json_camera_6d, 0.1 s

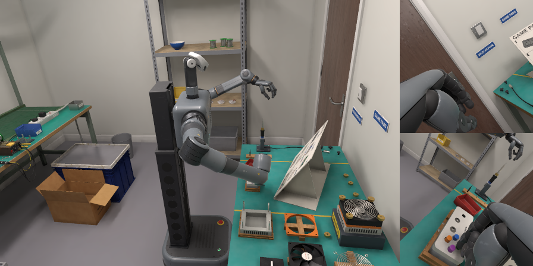R 280 228 1428, 5 82 56, 18 -56 81, 0, tips 23 43 81, 24 48 124, 6 44 75, -13 40 67. L 465 -241 1887, 42 90 15, -79 28 55, 13, tips 17 -32 124, 25 -62 125, 6 -62 125, -13 -40 67. Base. Camera 910, -8 -90 -44
{"right": {"position": [0.280, 0.228, 1.428], "rotation": [-0.982, -0.064, 0.178, 0.183, -0.563, 0.806], "gripper": 0.000, "thumb": [0.023, 0.043, 0.081], "index": [0.024, 0.048, 0.124], "middle": [0.006, 0.044, 0.075], "ring": [-0.013, 0.040, 0.067]}, "left": {"position": [0.465, -0.241, 1.887], "rotation": [-0.448, 0.343, -0.825, -0.791, 0.278, 0.545], "gripper": 0.013, "thumb": [0.017, -0.032, 0.124], "index": [0.025, -0.062, 0.125], "middle": [0.006, -0.062, 0.125], "ring": [-0.013, -0.040, 0.067]}, "base": [0.000, 0.000, 0.000]}

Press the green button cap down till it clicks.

{"right": {"position": [0.270, 0.226, 1.420], "rotation": [-0.982, -0.062, 0.179, 0.182, -0.561, 0.807], "gripper": 0.000, "thumb": [0.024, 0.044, 0.081], "index": [0.023, 0.049, 0.124], "middle": [0.006, 0.044, 0.076], "ring": [-0.013, 0.040, 0.067]}, "left": {"position": [0.465, -0.241, 1.887], "rotation": [-0.448, 0.343, -0.825, -0.791, 0.278, 0.545], "gripper": 0.013, "thumb": [0.017, -0.032, 0.124], "index": [0.024, -0.061, 0.124], "middle": [0.006, -0.061, 0.124], "ring": [-0.013, -0.040, 0.067]}, "base": [0.000, 0.000, 0.000]}
